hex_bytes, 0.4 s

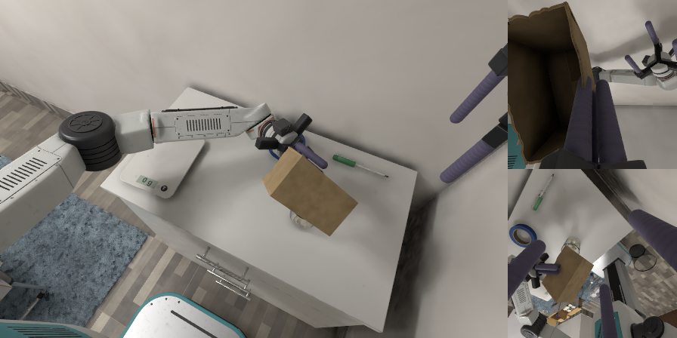R 312 312 214, 0 100 0, 89 0 -45, 116. L 128 469 282, 49 -33 -81, 63 -50 59, 9. Camera 682, 0 86 52, 100 0 0

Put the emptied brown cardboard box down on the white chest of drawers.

8008008008008008000007BE778990A15A8B92AFEE
